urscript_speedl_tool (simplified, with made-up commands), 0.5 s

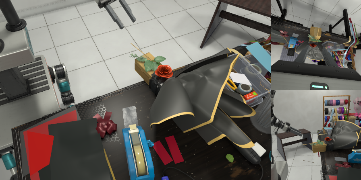R -37 610 838, 56 54 -63, 77 -6 64, 60. Camera 810, 0 80 60, 100 0 0

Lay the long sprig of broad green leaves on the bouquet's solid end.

halt
